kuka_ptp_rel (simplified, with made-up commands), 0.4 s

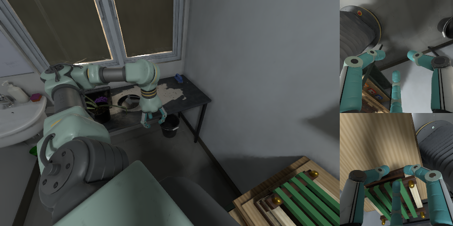R joints 96 87 -88 133 -124 119 79, 303 -394 307, 0 -2 -100, -31 95 -1, 32, tips 0 -24 147, 21 12 147, -21 12 146. L joints 118 87 -111 134 133 -114 -23, 299 407 295, 0 -1 -100, 29 96 -1, 49, tips 0 33 147, 28 -17 146, -28 -16 147. Torso joints 429. Base. Head 46 43. Camera 79 70 719, 51 52 -69, 72 -70 0

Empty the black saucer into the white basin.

R: PTP_REL {A1 0.43, A2 -1.97, A3 0.38, A4 1.08, A5 -0.21, A6 1.27, A7 2.35}
R: GRIP(31.9)
L: PTP_REL {A1 -0.49, A2 1.40, A3 -0.27, A4 -1.86, A5 -0.80, A6 0.41, A7 -3.35}
L: GRIP(49.2)
SET_base({forward 10.8, left 24.7, turn_left 1.81})
